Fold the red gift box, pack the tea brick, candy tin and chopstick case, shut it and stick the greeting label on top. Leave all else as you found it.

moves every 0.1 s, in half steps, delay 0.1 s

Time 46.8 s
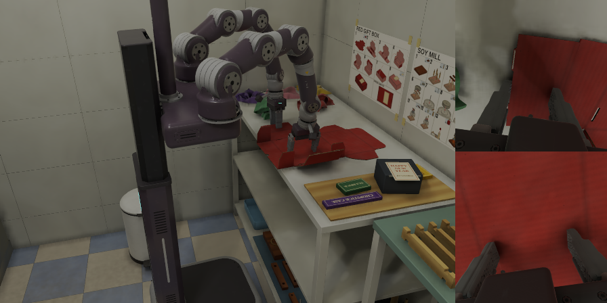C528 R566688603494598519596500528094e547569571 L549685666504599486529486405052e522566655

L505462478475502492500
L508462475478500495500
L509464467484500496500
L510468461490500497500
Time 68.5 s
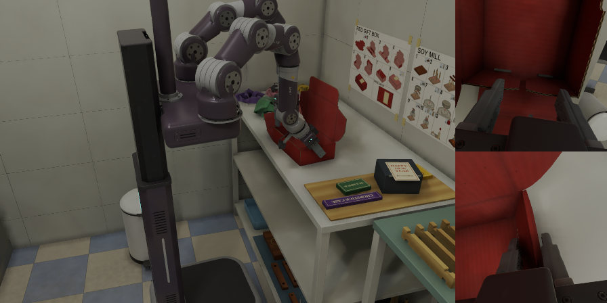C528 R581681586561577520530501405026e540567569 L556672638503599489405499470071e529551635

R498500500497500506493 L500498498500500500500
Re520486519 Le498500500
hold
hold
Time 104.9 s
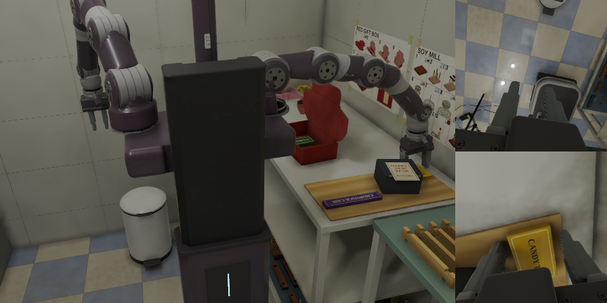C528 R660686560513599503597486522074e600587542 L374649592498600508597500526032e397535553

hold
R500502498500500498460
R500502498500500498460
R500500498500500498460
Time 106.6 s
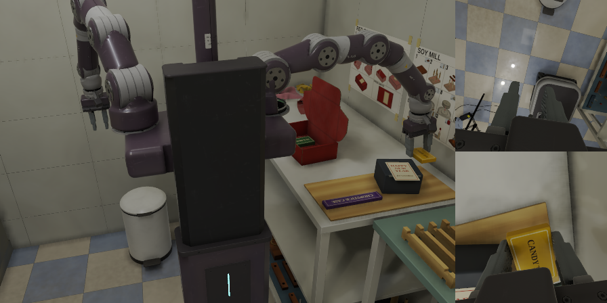C528 R660666560514599503597485517055e599567542 L374649592498600508597500526032e397535553

R412474481503556506500
R398490480503554506500
R392498477503554506500
R390500476503554508500
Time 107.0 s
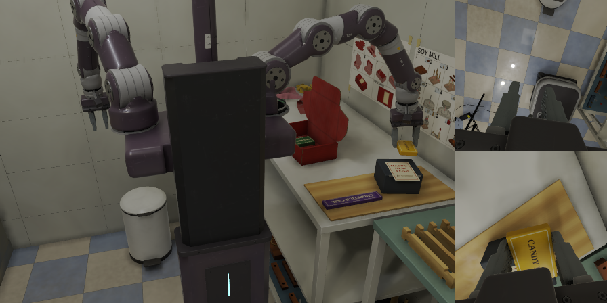C528 R643659557512599500597488479055e593549542 L374649592498600508597500526032e397535553

R390502478503554508500
R392502479503554510500
R392500477500554514500
R390500476497554518500
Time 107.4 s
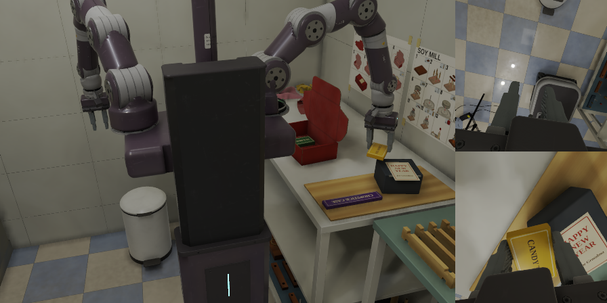C528 R620660552507600498581494442055e586541542 L374649592498600508597500526032e397535553

R390502478495554520500
R392502481493554519500
R394502489489554519500
R400502506488550516500
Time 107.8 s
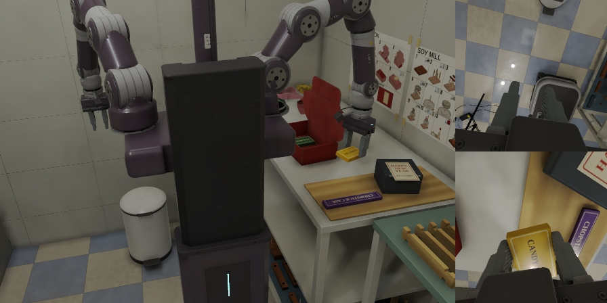C528 R597661548493600495552499415055e582537543 L374649592498600508597500526032e397535553

R425502544491532507500
R452504580496512499500
R470506601499502494500
R475506604503500490500
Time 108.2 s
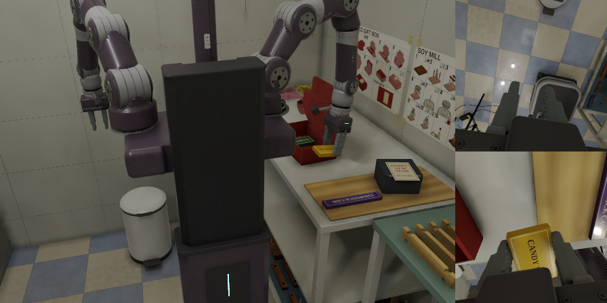C528 R581661557487599490530495405055e576537554 L374649592498600508597500526032e397535553

R477504604508500489500
R479502604510500489500
R479502604509500491500
R479504604511500491500
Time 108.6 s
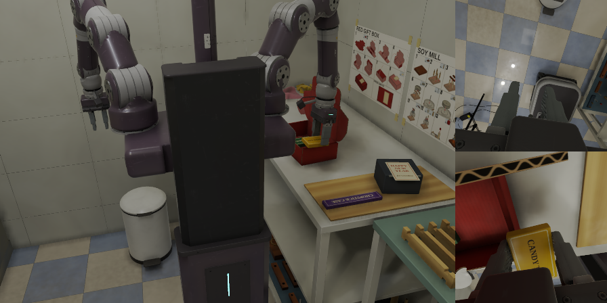C528 R576663579495600493530494405055e566539568 L374649592498600508597500526032e397535553

R479504604511500493500
R480504596509500495500
R488502559506500497500
R495498522
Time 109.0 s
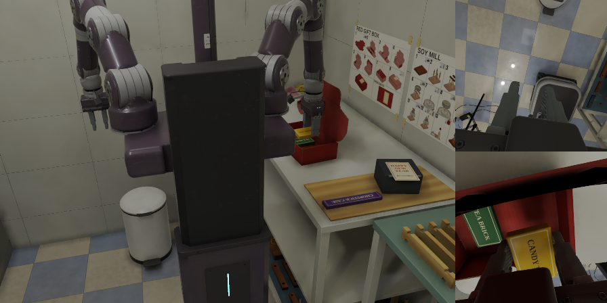C528 R572665601500600498530498405055e558543578 L374649592498600508597500526032e397535553

hold
hold
hold
hold
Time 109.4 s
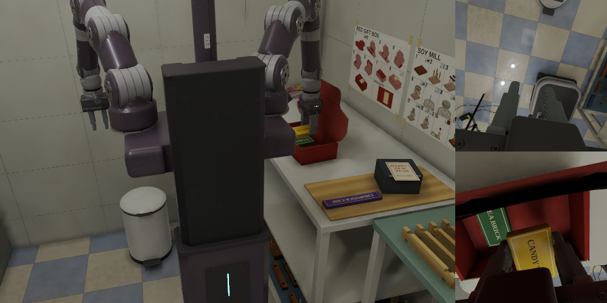C528 R572665604501600500530500405055e557544579 L374649592498600508597500526032e397535553

R517522494500498502500
R532548488500496502500
R528562490
R513566494
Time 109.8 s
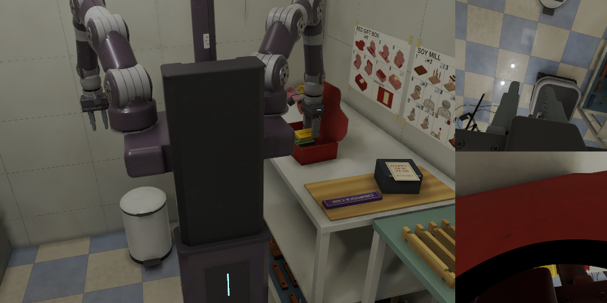C528 R575670603499600499531500405055e561549579 L374649592498600508597500526032e397535553

R502568498
R500564500
R500544498
R500524498
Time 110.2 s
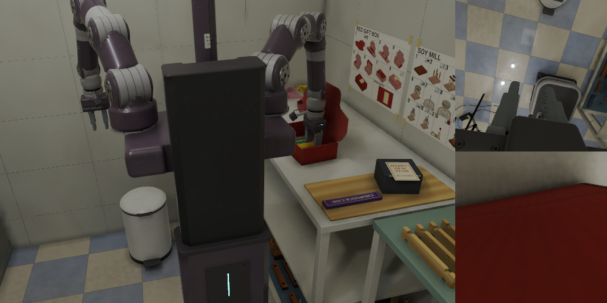C528 R577685603499600499532499405055e564562582 L374649592498600508597500526032e397535553

R498512498
R498510498502500500514
hold
hold
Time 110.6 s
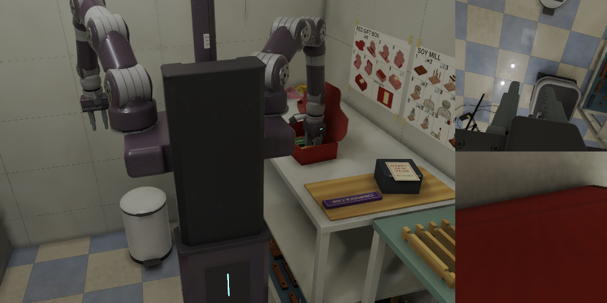C528 R577688603500600499532500405060e564565583 L374649592498600508597500526032e397535553

hold
hold
hold
R500456498
R498414498
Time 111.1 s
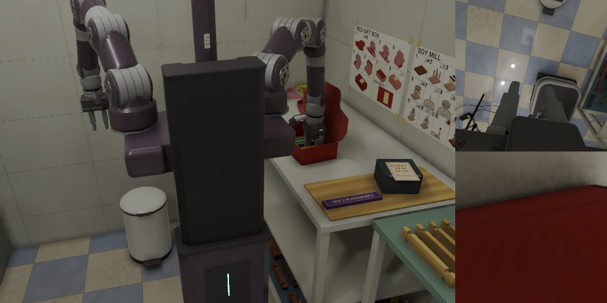C528 R577688603500600500532500405069e564565583 L374649592498600508597500526032e397535553

R490398497
R478404497500496500497
R460420498500472500500
R440436498498444500500
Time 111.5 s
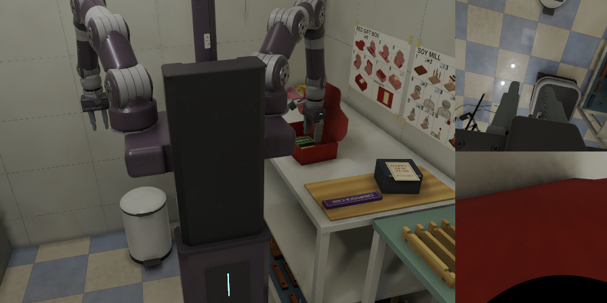C528 R575669603500600501533501406066e560548579 L374649592498600508597500526032e397535553

R424452497498430502500
R411460498498426502495
R406464497500424500500
R404464496500424500497
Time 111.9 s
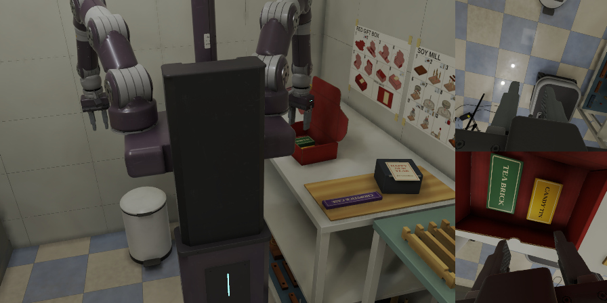C528 R560658603500600500572500431061e549537577 L374649592498600508597500526032e397535553

R404466496498424502500
R404466496498426502500
R406466497500426502500
R412468496500430502500
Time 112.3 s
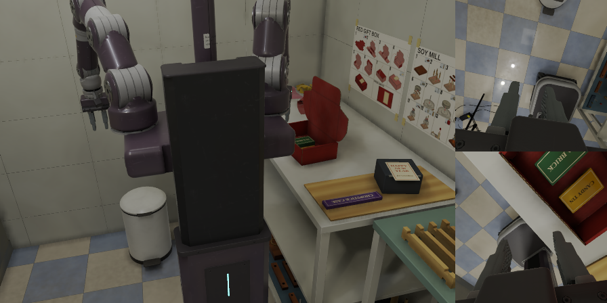C528 R539651602501600500598499480058e534529576 L374649592498600508597500526032e397535553

R444478496500454502500
R480492497500482502497
R498498498
hold
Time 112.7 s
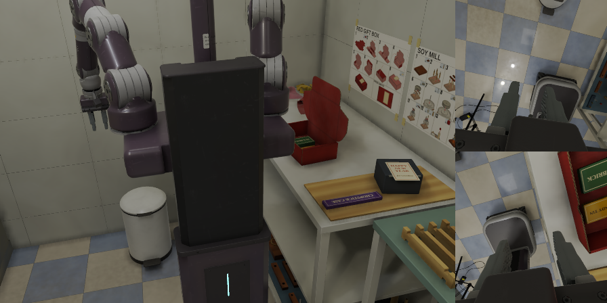C528 R527647602501600500599499514055e526526573 L374649592498600508597500526032e397535553

hold
hold
hold
B501501497
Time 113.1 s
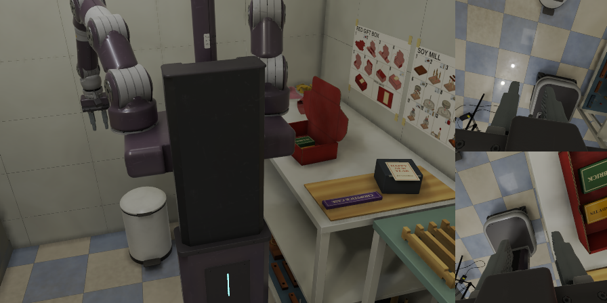C528 R527647602500600500599500514055e526526573 L374649592498600508597500526032e397535553

B502502490
B503504483
B505506476
B506508469
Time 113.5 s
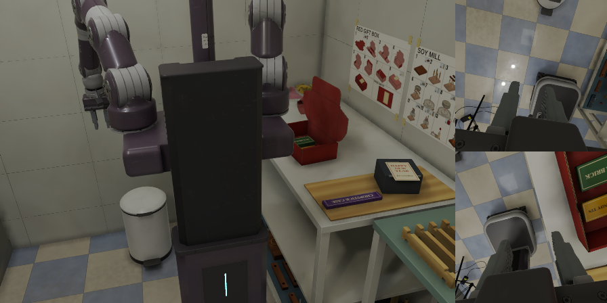C528 R529647601500600500599500511055e527526573 L376649595498600508597500523032e397535556

B508509462
B509510455
B510511449
B512513443
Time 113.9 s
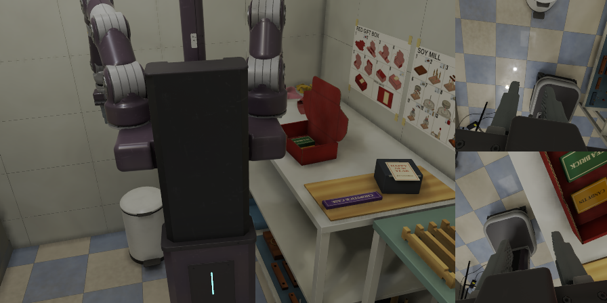C528 R536647597500600500600500500055e531526569 L383649609499600508599500512032e400535567

B513514438
B514515434
B515516430
B515517425
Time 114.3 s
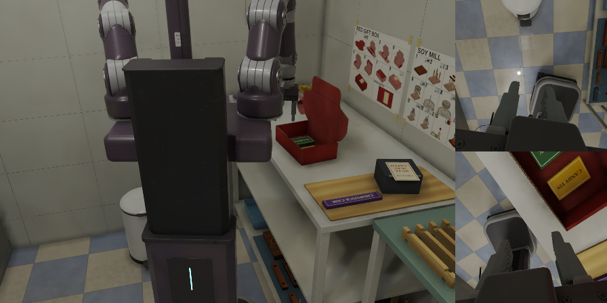C528 R547647590500600500598500482055e537526563 L399649629501600508600500494032e408535585

B516518422
B517518420
B517518418
B518519416
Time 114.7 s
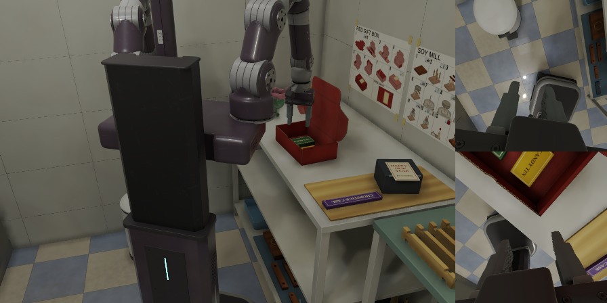C528 R559647577500600500591500459055e543526554 L423649650503600508596500471032e422535605

B518519416
B518519416
B518519416
B517518417
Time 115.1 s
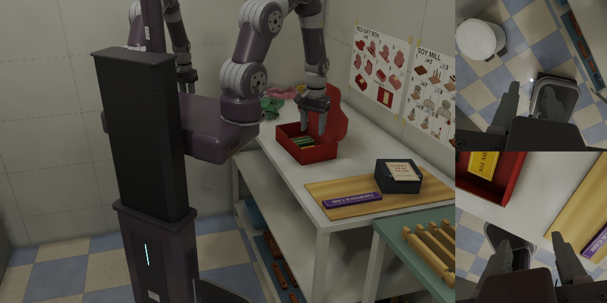C528 R568647561500600500578500438055e546526542 L455649666505600507585500448032e442535622

B517518419
B516518422
B516517425
B515516428
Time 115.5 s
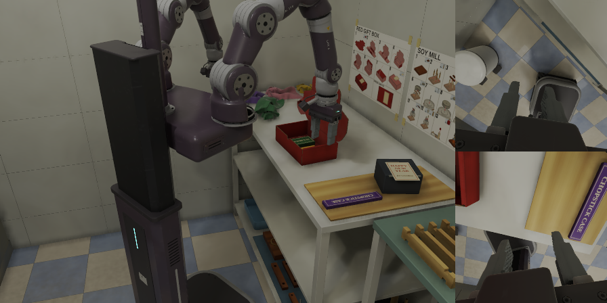C528 R572647544500600500561500420055e547526531 L489649673506600506570500429032e466535634

B514515432
B513514437
B512513443
B511512448
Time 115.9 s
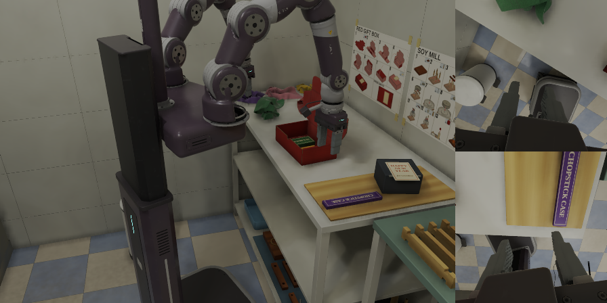C528 R573647529500600500543500410055e545526521 L517649672507600504554500416032e487535638

B509511454
B508509460
B507508467
B505506474
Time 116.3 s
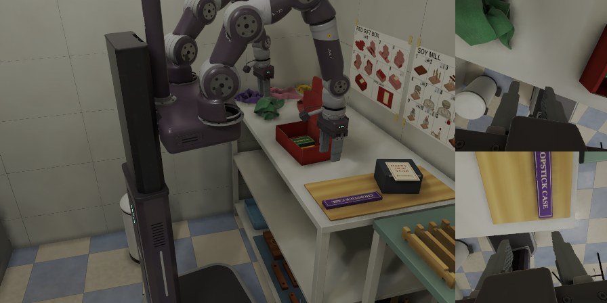C528 R571647519500600500530500404055e543526515 L537649668508600503541500409032e502535639

B503504481
B502503488
hold
hold
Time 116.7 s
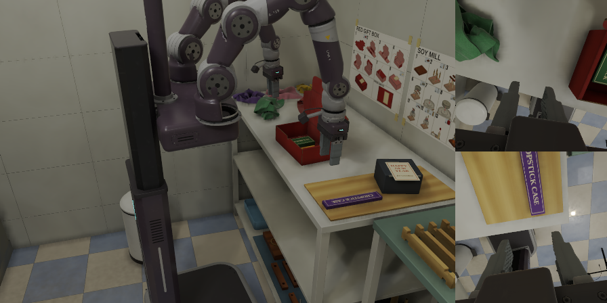C528 R570647514500600500524500403055e541525512 L545649666508600503536500407032e508535639

hold
hold
R536522499500502500500
R571546500
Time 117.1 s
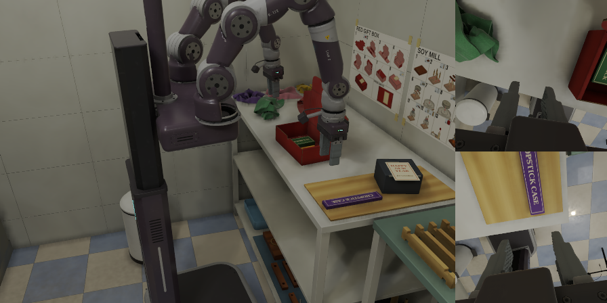C528 R571647514500600500523500403055e541526512 L545649666508600503535500406032e508535639

R579562499500502500500
R571570500500502500500
R544584500500502498500
R516588498
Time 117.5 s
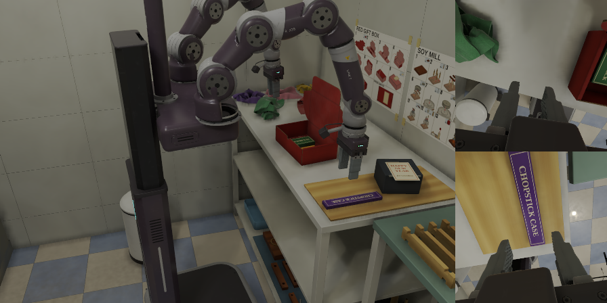C528 R587662514499600500522500402055e553540513 L545649666508600503535500406032e508535639

R502556498
R498518500
hold
hold
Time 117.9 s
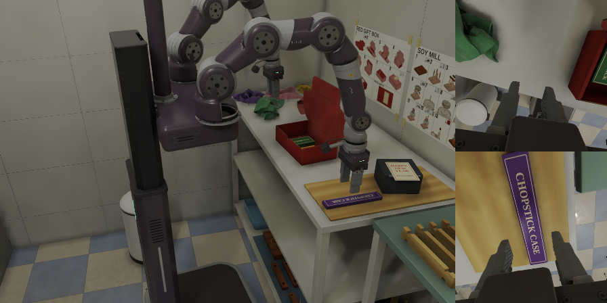C528 R588672514500600500521500402055e559551513 L545649666508600503535500407032e508535639

R506524501
R514550502500498500500
R510560501
R504556501
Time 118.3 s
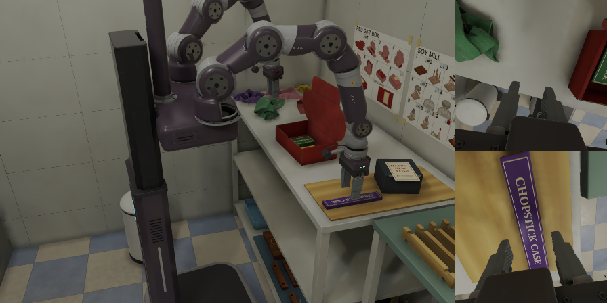C528 R590679515500600500522500402055e560556513 L545649666508600503535500407032e508535639

R500540500
R500520500
R500506500
hold
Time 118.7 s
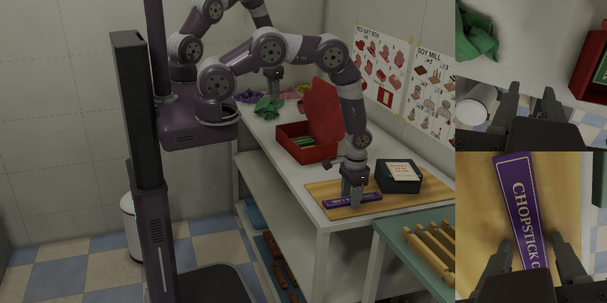C528 R590687515500600500522500403055e563565513 L545649666508600503535500406032e508535639

hold
R498498500500500500460
R498498500500500500460
R498498500500500500460
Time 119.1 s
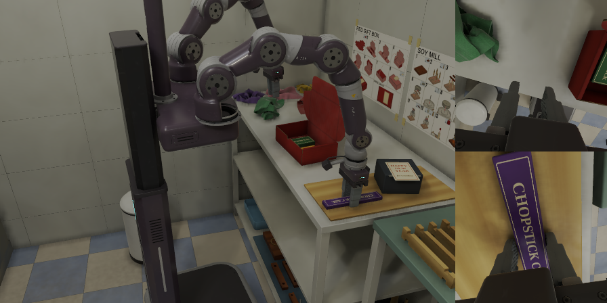C528 R590687515500600500522500403035e563565513 L545649666508600503535500407032e508535639

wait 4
R498498498
hold
R496498497
hold
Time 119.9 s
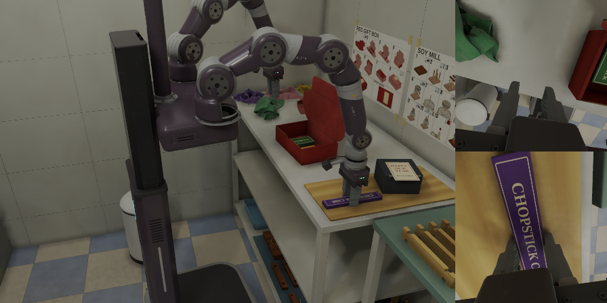C528 R590687515500600500522500403035e563565513 L545649666508600503535500406032e508535639

hold
hold
R500452500
R498406500500498500500
R498390500500490500500
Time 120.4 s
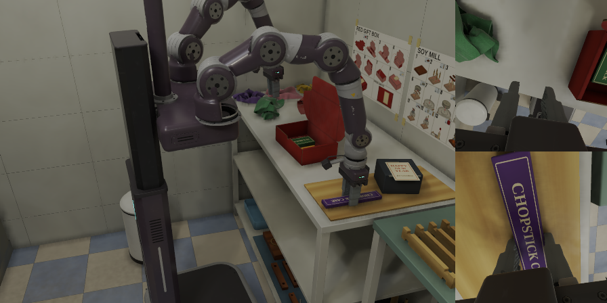C528 R590683515500600500522500403035e562562513 L545649666508600503535500406032e508535639

R496398501500478500500
R496420516500456502500
R493448535500438502500
R490474559500428502500
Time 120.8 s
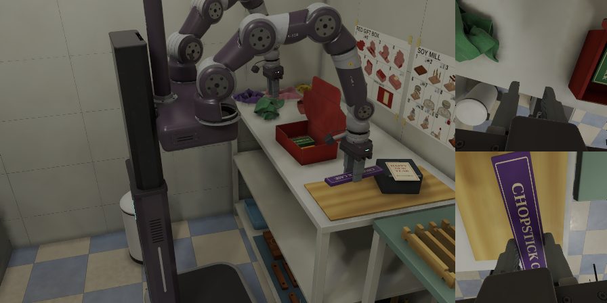C528 R590663516501600500540500408035e555544514 L545649666508600503535500407032e508535639

R487492577500426500500
R482500582500428500500
R482500584500428500500
R482500584500426500500
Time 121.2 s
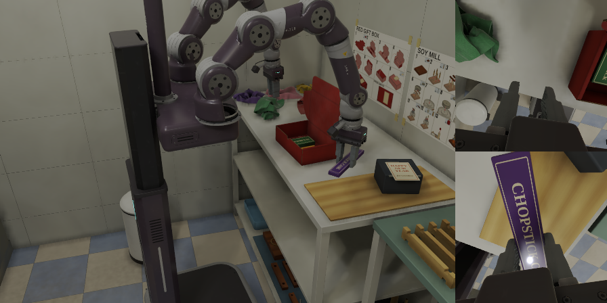C528 R587660531500600500581500442035e553542524 L545649666508600503535500406032e508535639

R484500583502426500500
R484500583502428500500
R484500583502430500500
R482502586502438500500
